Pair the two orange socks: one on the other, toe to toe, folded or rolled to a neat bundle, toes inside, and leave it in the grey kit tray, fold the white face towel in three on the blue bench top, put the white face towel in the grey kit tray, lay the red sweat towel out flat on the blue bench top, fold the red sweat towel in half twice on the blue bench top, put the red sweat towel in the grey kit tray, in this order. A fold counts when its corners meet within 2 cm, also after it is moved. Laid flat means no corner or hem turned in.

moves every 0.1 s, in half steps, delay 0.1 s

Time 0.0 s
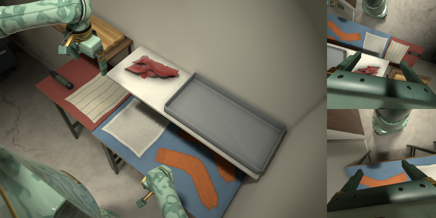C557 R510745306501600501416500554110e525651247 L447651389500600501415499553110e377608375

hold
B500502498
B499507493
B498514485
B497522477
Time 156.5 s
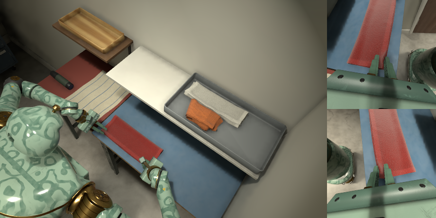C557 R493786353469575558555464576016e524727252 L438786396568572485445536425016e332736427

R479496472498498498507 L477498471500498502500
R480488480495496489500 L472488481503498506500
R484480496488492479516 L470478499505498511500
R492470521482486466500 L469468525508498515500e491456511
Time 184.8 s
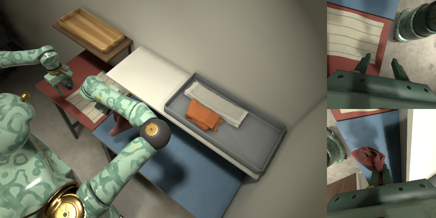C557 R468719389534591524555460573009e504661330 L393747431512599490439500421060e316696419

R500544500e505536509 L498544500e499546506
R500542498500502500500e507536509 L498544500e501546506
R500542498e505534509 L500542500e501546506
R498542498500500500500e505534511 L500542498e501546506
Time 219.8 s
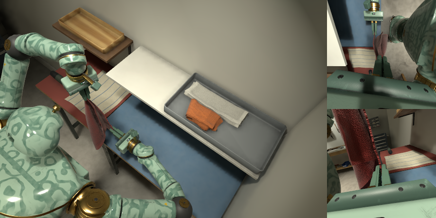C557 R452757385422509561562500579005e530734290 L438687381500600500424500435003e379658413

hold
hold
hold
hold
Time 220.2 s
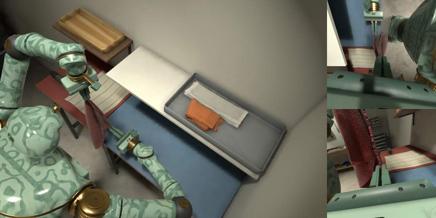C557 R452757385422509561562500579005e530734290 L438687381500600500424500435003e379658413

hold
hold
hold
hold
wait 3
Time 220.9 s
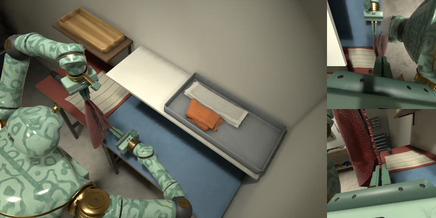C557 R452757385422509561562500579005e530734290 L438687381500600500424500435003e379658413

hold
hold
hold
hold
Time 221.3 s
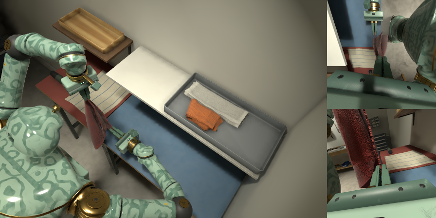C557 R452757385422509561562500579005e530734290 L438687381500600500424500435003e379658413

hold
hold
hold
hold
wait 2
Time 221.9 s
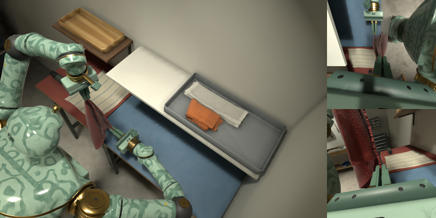C557 R452757385422509561562500579005e530734290 L438687381500600500424500435003e379658413

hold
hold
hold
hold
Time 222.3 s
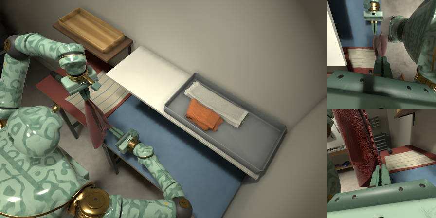C557 R452757385422509561562500579005e530734290 L438687381500600500424500435003e379658413

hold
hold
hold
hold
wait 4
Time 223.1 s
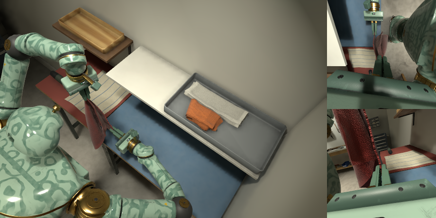C557 R452757385422509561562500579005e530734290 L438687381500600500424500435003e379658413

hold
R500498498 L498500500
R509496489495502493500 L492506503498506496500
R521492476490502485500 L485512508495516491500e485528531
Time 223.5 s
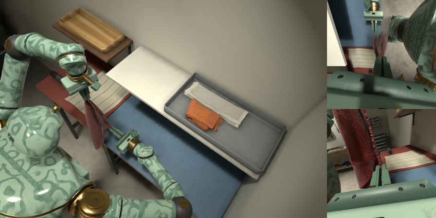C557 R453756384422511562562500578005e530732289 L438688381501600500423501437003e378658414

R537486460481500474500 L474522513492526485500
R548482445475498467500e516370462 L468530517488532481500
R551478441472498465500e505370454 L466534516488536479500
R546474443472498465500e492382459 L468538515490536479500
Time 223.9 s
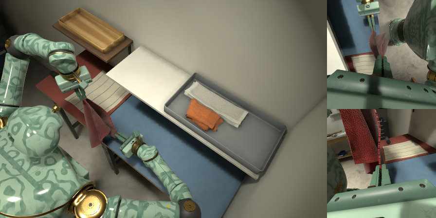C557 R462753373427537558562499578005e533708281 L432694385514599491411508455003e369670425

R546470445470498463500 L472542513490538477500
R547462441466498460500e477408455 L474550513491540473500
R549454435463498454500e477440449 L476562514493544469500
R547448437461498452500e480454466 L483570512495546467500
